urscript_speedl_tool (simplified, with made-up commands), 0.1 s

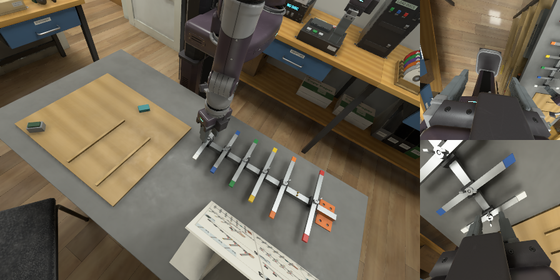R 84 532 390, 1 100 -1, -81 0 -59, 38. L 477 271 672, 0 100 0, -55 0 -83, 94. Base. Camera 593, 13 81 57, 99 -16 0

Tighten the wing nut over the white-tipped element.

right: speedl(in_tool([-0.003, -0.001, -0.002, -0.01, -0.03, -2.02]), a=5)
right: rq_move(151)
left: speedl(in_tool([0.000, 0.000, 0.000, 0.00, 0.00, 0.00]), a=5)
left: rq_move(0)
set_base([0.000, 0.000, 0.00])
